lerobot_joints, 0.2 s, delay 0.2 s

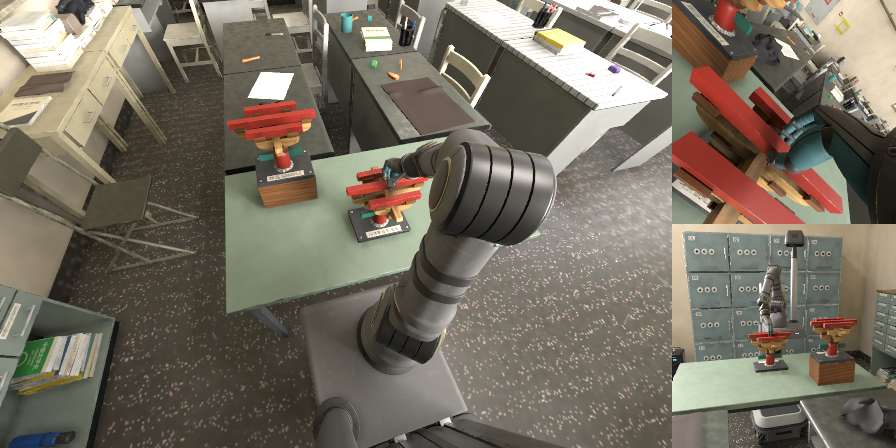R joints 39 9 9 123 53 23 -75, 455 -146 214, 3 3 -100, 100 0 3, 16, tips 14 26 104, 18 54 106, 4 54 105. Torso joints 584. Base. Head -15 57. Camera 7 140 763, 53 -14 -84, -26 -97 0
{"j1.pos": 38.9, "j2.pos": 8.7, "j3.pos": 9.2, "j4.pos": 123.0, "j5.pos": 53.3, "j6.pos": 22.9, "j7.pos": -75.2, "grip.pos": 19, "thumb_x.pos": 13.9, "thumb_y.pos": 26.0, "thumb_z.pos": 104.1, "index_x.pos": 18.0, "index_y.pos": 54.2, "index_z.pos": 105.6, "middle_x.pos": 3.9, "middle_y.pos": 54.0, "middle_z.pos": 105.0, "t1.pos": 584.0, "forward.pos": 0.0, "left.pos": 0.0, "turn_left.pos": 0.0, "pan.pos": -15.1, "tilt.pos": 56.9}

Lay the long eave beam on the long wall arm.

{"j1.pos": 39.4, "j2.pos": 9.8, "j3.pos": 9.8, "j4.pos": 123.2, "j5.pos": 55.5, "j6.pos": 22.4, "j7.pos": -78.3, "grip.pos": 1, "thumb_x.pos": 13.9, "thumb_y.pos": 36.2, "thumb_z.pos": 101.0, "index_x.pos": 17.7, "index_y.pos": 48.8, "index_z.pos": 104.2, "middle_x.pos": 4.0, "middle_y.pos": 49.0, "middle_z.pos": 103.0, "t1.pos": 584.1, "forward.pos": 0.0, "left.pos": 0.2, "turn_left.pos": 0.0, "pan.pos": -15.1, "tilt.pos": 56.9}
